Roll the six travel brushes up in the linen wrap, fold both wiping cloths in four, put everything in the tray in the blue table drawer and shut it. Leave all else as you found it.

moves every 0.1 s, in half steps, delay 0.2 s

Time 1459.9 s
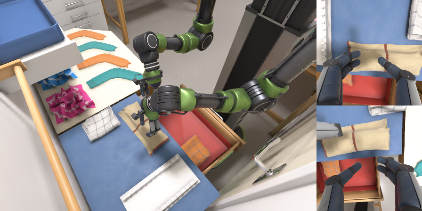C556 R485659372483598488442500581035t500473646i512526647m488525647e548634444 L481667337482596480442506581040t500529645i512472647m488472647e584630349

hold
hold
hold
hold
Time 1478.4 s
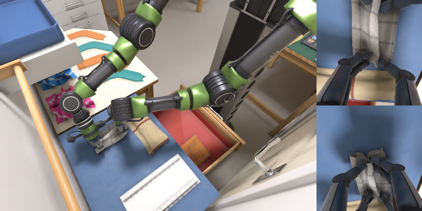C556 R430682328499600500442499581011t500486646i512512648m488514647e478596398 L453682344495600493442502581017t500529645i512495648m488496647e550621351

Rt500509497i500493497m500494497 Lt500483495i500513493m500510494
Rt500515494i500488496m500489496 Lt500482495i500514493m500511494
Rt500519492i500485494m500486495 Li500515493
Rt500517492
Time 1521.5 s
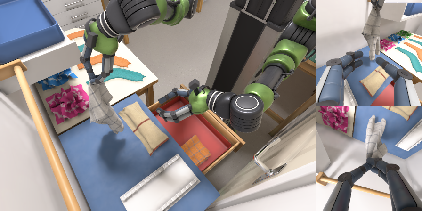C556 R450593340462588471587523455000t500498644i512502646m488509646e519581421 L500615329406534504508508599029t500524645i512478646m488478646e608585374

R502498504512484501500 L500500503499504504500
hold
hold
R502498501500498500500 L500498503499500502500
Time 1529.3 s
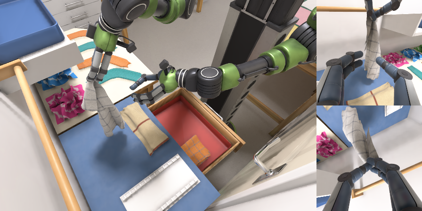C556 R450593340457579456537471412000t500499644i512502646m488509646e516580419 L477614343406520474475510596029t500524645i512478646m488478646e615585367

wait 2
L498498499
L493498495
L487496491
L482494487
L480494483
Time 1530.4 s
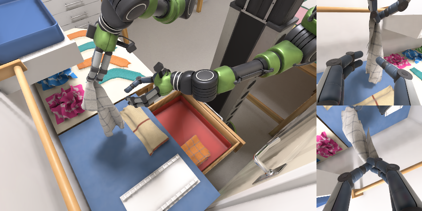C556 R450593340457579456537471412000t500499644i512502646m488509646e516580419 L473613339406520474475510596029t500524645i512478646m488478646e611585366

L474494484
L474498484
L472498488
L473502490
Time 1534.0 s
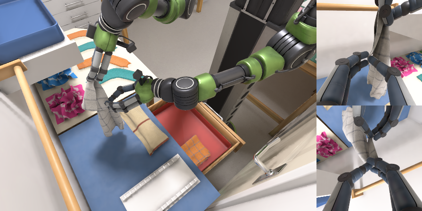C556 R450593340457579456537471412000t500499644i512502646m488509646e516580419 L459614333406520474475510596000t500506647i512491648m488492648e596587361

Lt500496499i500506499m500505499
Lt500490496i500506497m500506497
Lt500484493i500510495m500510495
Lt500481490i500513493m500513493
L500500503t500482491
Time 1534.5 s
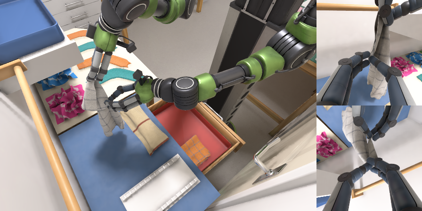C556 R450593340457579456537471412000t500499644i512502646m488509646e516580419 L459614333406520474475510596000t500507647i512494648m488494648e596587361

L499500504
L498500506
L500500507
Lt500484492
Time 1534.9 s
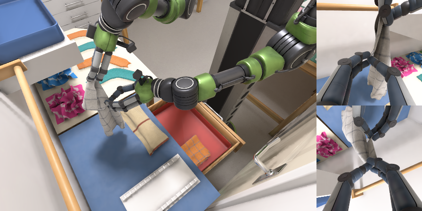C556 R450593340457579456537471412000t500499644i512502646m488509646e516580419 L458614333406520474475510596000t500505646i512494648m488495647e595587361

L501498506
hold
hold
hold
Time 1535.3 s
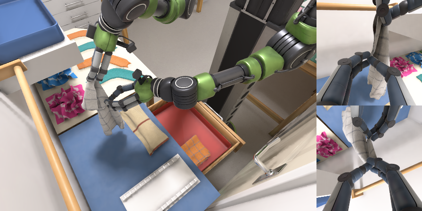C556 R450593340457579456537471412000t500499644i512502646m488509646e516580419 L458614334406520474475510596000t500505646i512494648m488495647e595587361

hold
hold
hold
hold
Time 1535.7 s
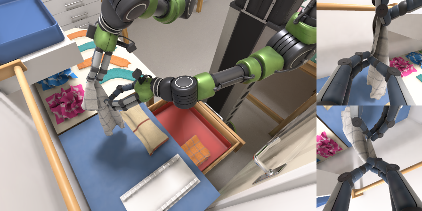C556 R450593340457579456537471412000t500499644i512502646m488509646e516580419 L458614334406520474475510596000t500505646i512494648m488495647e595587361

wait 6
R503496502499502502500 L503494500498500499500t500483491i500513494m500513494
R503492502 L504488498495500497500t500482491i500514494
R503488502496504502500 L507480497490502493500m500514494
R504484501493504503500 L508472496486502492500i500514493
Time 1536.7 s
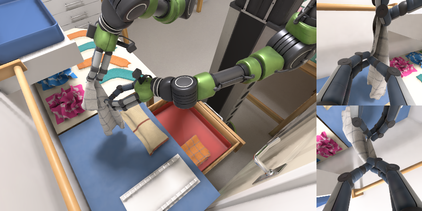C556 R450593340457579456537471412000t500499644i512502646m488509646e516580419 L458614334406521474475511596000t500505646i512494647m488495647e595587361

R506482502492506504500 L510466493484502491500
R508480503492506504500 L511464491483502490500m500514493
R506480502492506504500 L510462490484502488500
R506480502492506504500 L510462490484502488500
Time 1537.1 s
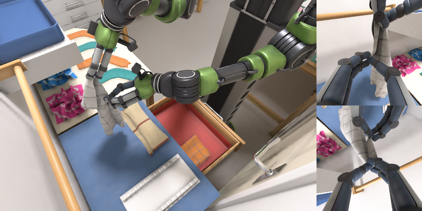C556 R451590340454576455535469412000t500499644i512502646m488509646e517580419 L459609332407523473477520595000t500504646i512495647m488495647e596587361

R506480502492506504500 L510462490484502488500
R506478502492506504500 L511462491481502489500
R506478502494506505500 L511462491481502489500
R506478502494506505500 L511462491481502489500
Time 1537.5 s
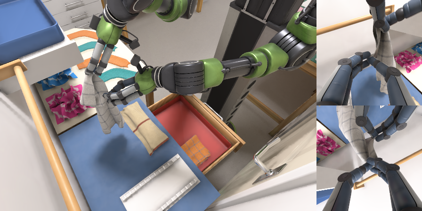C556 R451586340450573453532465412000t500499644i512502646m488509646e518580420 L461602330408527472481531593000t500504646i512495647m488495647e597587361

R506480502491508506500 L511462491484502488500
R506480502492506504500 L511462491484502488500
R506480502492506504500 L510462490482502487500
R506478502492506504500 L509462491481502489500
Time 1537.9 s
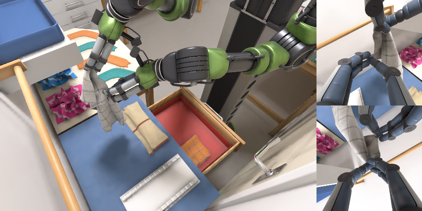C556 R452583340446569452530462412000t500499644i512502646m488509646e518580420 L463596328410530470485543589000t500504646i512495647m488495647e596587361

R506478502491506506500 L509460491481504489500
R506480502492506504500 L510462493484504488500
R505480503494506505500 L510462493484502488500
R505480503494506505500 L510466493485502490500
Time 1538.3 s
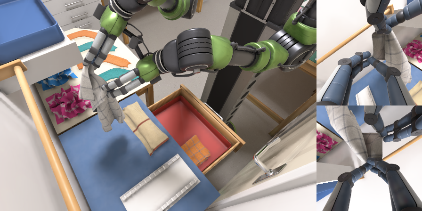C556 R453579340443565450528458413000t500499644i512502646m488509646e519580420 L465589326411533468490554584000t500504646i512495647m488495647e593587360

R503484502495506504500 L508472496487502494500
R503490502496504502500 L505480496491500496500
L504490498495500497500
R503496502
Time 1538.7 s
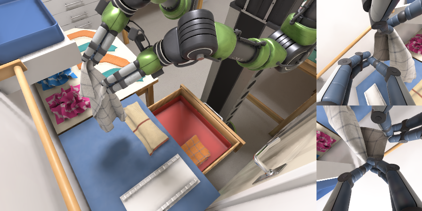C556 R453576340439562450526456414000t500499644i512502646m488508646e520580420 L466584325413535466494561579000t500504646i512495647m488495647e590586359

hold
hold
hold
hold
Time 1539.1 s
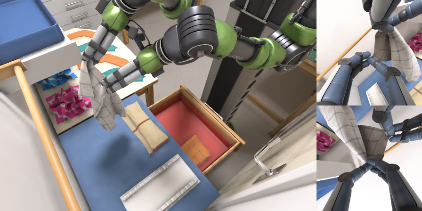C556 R453575340439561450525456414000t500499644i512502646m488508646e520580420 L466583324413536466495562578000t500504646i512495647m488495647e590586359

hold
hold
hold
hold
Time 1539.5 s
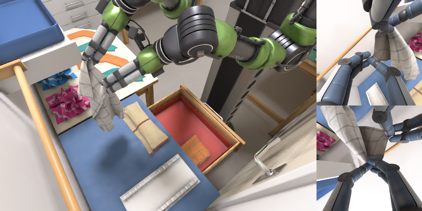C556 R453575340439561450525456414000t500499644i512502646m488508646e520580420 L466583324413536466495562578000t500504646i512495647m488495647e590586359

hold
hold
hold
hold
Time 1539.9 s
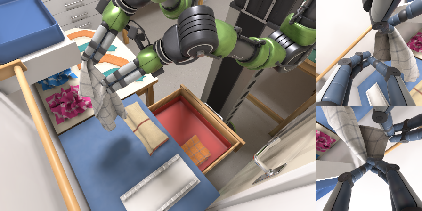C556 R453575340439561450525456414000t500499644i512502646m488508646e520580420 L466583324413536466495562578000t500504646i512495647m488495647e590586359

hold
hold
hold
hold
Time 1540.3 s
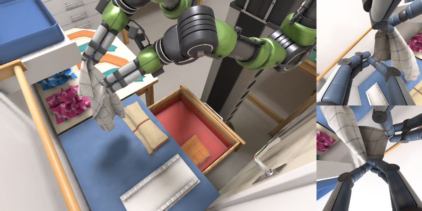C556 R453575340439561450525456414000t500499644i512502646m488508646e520580420 L466583324413536466495562578000t500504646i512495647m488495647e590586359

hold
hold
hold
hold
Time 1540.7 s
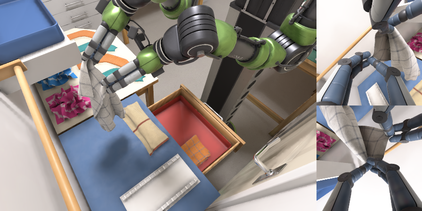C556 R453575340439561450525456414000t500499644i512502646m488508646e520580420 L466583324413536466495562578000t500504646i512495647m488495647e590586359

hold
hold
Rt500510494i500490495
Rt500501498i500499498m500498499
Rt500486501i500512500m500508500
